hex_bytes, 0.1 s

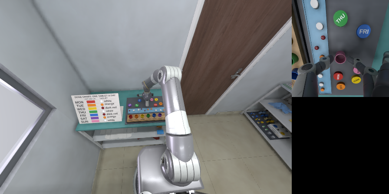R 12 870 661, 0 100 0, -3 0 100, 38, tips 0 -32 176, 30 124 157, 0 29 178, -30 125 157. Base. Camera 921, 0 76 65, 100 0 0

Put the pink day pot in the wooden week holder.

7FD80080D800800800CBA800800800800800800800800800800800800800800800
